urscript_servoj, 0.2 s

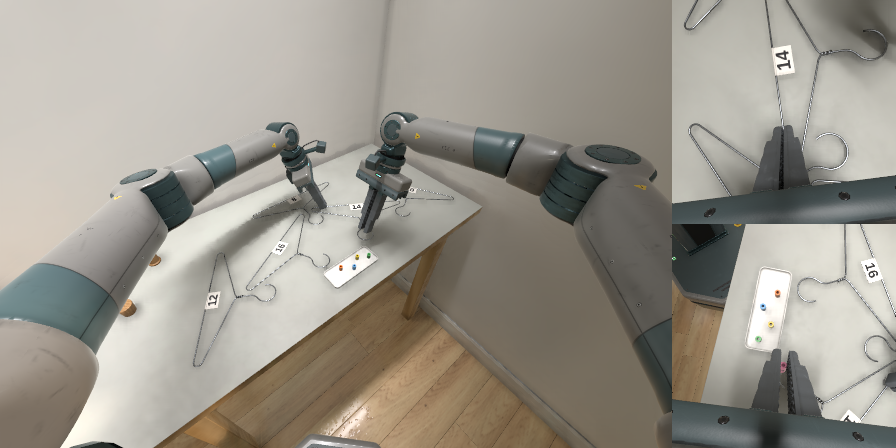R joints 87 16 -94 71 -73 83 -85, 653 -13 74, -24 21 -95, 67 74 0, 9. L joints 75 22 -77 56 -90 73 -46, 797 128 16, 9 -36 -93, -97 -24 0, 1. Torso joints 661. Base. Camera 139 10 589, 70 8 -71, 11 -99 0
servoj([1.5207, 0.2775, -1.6356, 1.2393, -1.2703, 1.4402, -1.4834]) # right
rq_move(236) # right
servoj([1.3098, 0.3912, -1.3389, 0.9765, -1.5725, 1.2667, -0.8110]) # left
rq_move(252) # left
set_torso([0.661])
set_base([0.000, 0.000, 0.0000])

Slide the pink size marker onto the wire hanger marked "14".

servoj([1.5439, 0.2205, -1.6647, 1.1906, -1.3434, 1.5007, -1.7389]) # right
rq_move(237) # right
servoj([1.3092, 0.3913, -1.3386, 0.9760, -1.5723, 1.2661, -0.8122]) # left
rq_move(255) # left
set_base([0.000, 0.000, 0.0002])
